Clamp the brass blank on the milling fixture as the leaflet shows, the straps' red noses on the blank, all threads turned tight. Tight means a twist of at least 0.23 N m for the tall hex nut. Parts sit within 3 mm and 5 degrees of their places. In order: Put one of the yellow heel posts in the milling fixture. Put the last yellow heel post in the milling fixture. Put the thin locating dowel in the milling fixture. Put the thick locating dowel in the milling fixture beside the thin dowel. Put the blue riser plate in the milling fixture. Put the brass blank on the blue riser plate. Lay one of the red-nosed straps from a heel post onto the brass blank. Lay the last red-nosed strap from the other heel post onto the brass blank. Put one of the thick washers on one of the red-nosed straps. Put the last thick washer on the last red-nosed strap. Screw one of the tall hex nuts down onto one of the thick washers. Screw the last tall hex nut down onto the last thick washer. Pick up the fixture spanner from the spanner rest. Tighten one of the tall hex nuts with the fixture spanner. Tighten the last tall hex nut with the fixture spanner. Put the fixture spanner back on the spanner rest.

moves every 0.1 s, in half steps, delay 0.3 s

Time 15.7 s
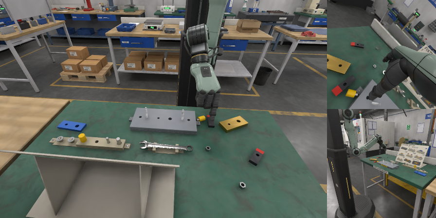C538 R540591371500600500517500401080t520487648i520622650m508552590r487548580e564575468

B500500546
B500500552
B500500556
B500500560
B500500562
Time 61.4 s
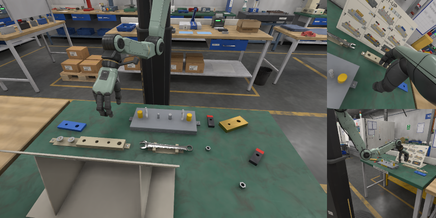C538 R442602384499600499473499404068t519512649i531599650m508600650r487548580e487568488

R398516493500496502500
R398514493500496500500
R400514494
R408518495500498502500
R420522495500496502500
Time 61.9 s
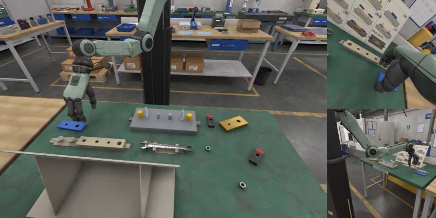C538 R416606382500600500476500403068t519512649i531599650m508600650r487548580e471559480

R446526497
R474530498
R494522499
hold
hold
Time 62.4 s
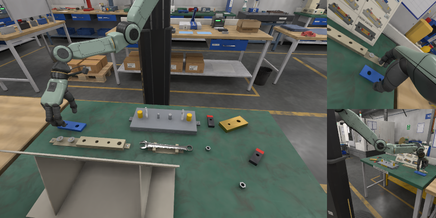C538 R393612381501600501479501402068t519512649i531599650m508600650r487548580e455546472

hold
R500510498t500501500i500499500m500499500
R500522498t500504500i500495500m500495500
R500530498498500500500t500505500
R502532498t500505500i500495500m500495500
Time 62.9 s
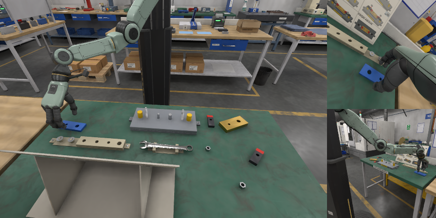C538 R392614381500600500479500402068t519512649i531599650m508600650r487548580e454545472

R502528498t500504500i500495500m500494500
R500520500t500504500i500495500m500494500
R500512500t500504500i500495500m500494500
Rt500504500i500495500m500494500
Rt500504500i500495500m500494500
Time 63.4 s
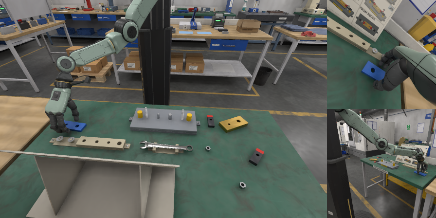C538 R392622380500600499479500402055t519518649i531592650m508592650r487548580e452543470

Rt500505500i500495500m500494500
Rt500505500i500495500m500494500
Rt500501500i500495500m500500499
Rt500504500i500499500m500498499
Rt501510498i499497499m500495498r500500498
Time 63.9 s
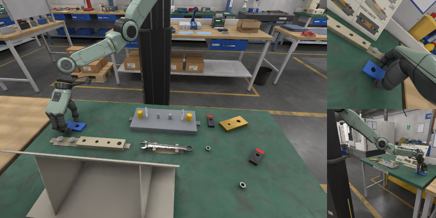C538 R392623380500600499479499402044t519521649i531585650m508585650r487548580e452543470

Rt501516497i499494498m500492498r500500496
Rt501517496i499493498m500491497
R500498500t501517497i499492498m499491497r500500496
R500486500r500500497
R504470501r500500497
R516454501500498500500r500501497
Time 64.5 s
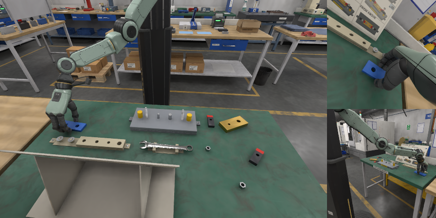C538 R392623380500600500479500402041t519523649i530583650m509583650r487548576e452543470

R530446503
R544446503500498500500m500491498r500501497
R564456504
R580466505500498500500r500501497
R590472507
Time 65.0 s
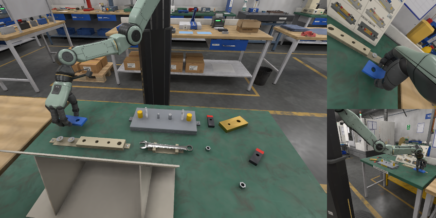C538 R397613381500600499480499402041t519523649i530583650m508583650r487549571e457548473

R598476506500496498500
R602478507r500502499
R602478507502496498500
R600478506502496498500
R600478506500496498500
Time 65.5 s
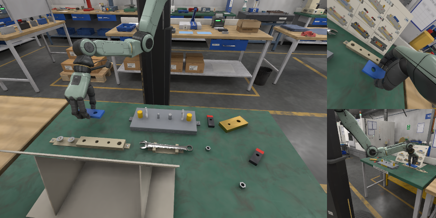C538 R421605383500600499482498402041t519523649i530583650m508583650r487550568e472560481

R602478507500496498500
R602478507
R602478507500496498500
R602476507
R600478506500496500500
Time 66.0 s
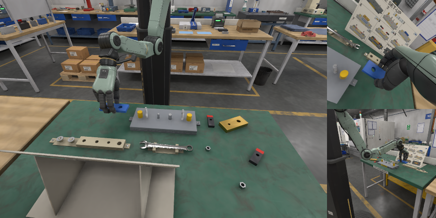C538 R448599384500600499485499401041t519523649i530583650m508583650r487552567e485567488

R600478506
R600482506500496498500
R600490508
R596506508500496498500
R588526506
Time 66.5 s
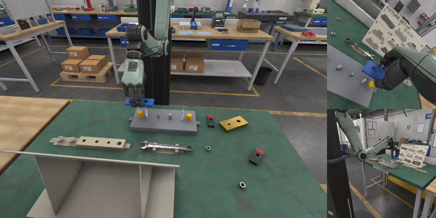C538 R476593386499600498488498401041t519523649i530583650m508583650r487552567e496570493

R566550505
R540564502500498500500
R518558501
R504538501
R498518502
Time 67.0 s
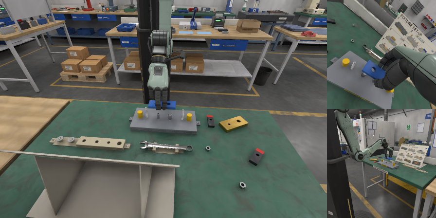C538 R498598388500600499490499401041t519523649i530583650m508583650r487552567e503572499

hold
hold
Rt500517497i500493499m500491497
R500500500
R500508498500498500500
R503516496
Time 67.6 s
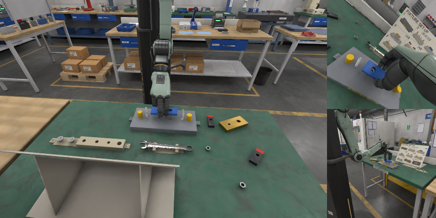C538 R500608388500600499490499400041t519523649i530583650m508583650r487552567e504573502

R500516498500498500500
R500514500
R500518500
R500524500
R500524500
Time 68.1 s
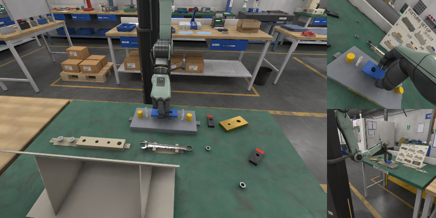C538 R501610387500600499492499400041t519523649i531583650m509583650r487552567e504573502

R502522502
R502512500498500500500
hold
hold
hold
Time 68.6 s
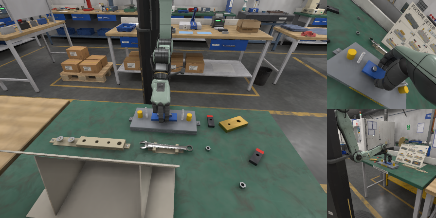C538 R501617387500600499492499400041t519523649i531583650m509583650r487552567e504573503

hold
Rt500508499i500496499m500495499
R500500500t501500500i500499500m500499500
R500496500t500499500i500501500m500501500
R500492500
R500482500t499500500i500502500m500501500
R504472501t500499500m500502500
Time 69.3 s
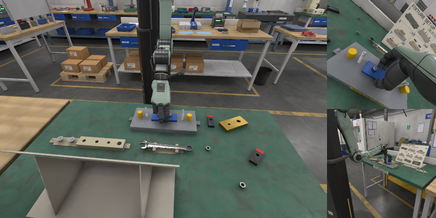C538 R501617387500600498492498400043t519522649i531584650m509584651r487552567e504573504

R518464499500498500500t500496500i500507500m500507500r500499503
R539462496502494500500t500493500i500510500m500510500r500498506
R568474495502488500500t500491500i500512500m500512499r500499506
R590492492500486500500t501490500i500511500m500512499r500499507
R598502494500484500500t501491500i500510500m500510500r500499506
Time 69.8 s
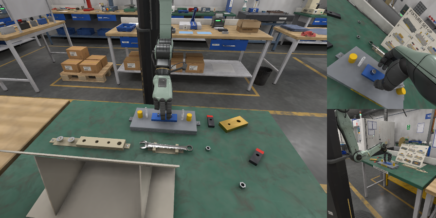C538 R504610387500600498493498400050t519519649i531588650m509588651r487552569e504573503

R600502494502484500500r500498505
R599502492502484500500t500498500
R601502492500484498500t500501500
R601502492500484498500r500500501
R601502492500484498500
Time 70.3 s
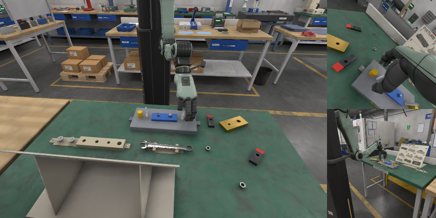C538 R529608385499600499507499400077t520507649i531604650m509604650r487549579e508572498

R598502494500484498500
R599502492500484498500
R599502492500486498500
R598502494500486498500
R590508492500486500500
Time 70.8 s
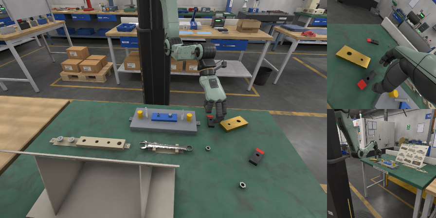C538 R557609383499600500522500403076t520508649i531604650m509604650r487549580e516570491

R578514494498486500500
R549522496
R523526498500496498500
R506516499
hold
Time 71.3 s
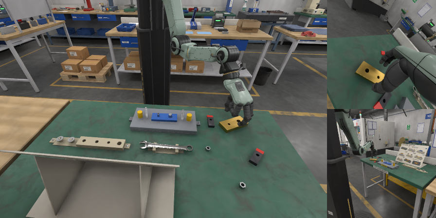C538 R581612381499600500535500406076t520508649i531604650m509604650r487549580e526565483

hold
hold
R500510500t500502500i500499500m500498500
R500520500498500498500t500505500i500496500m500495500
R498528502
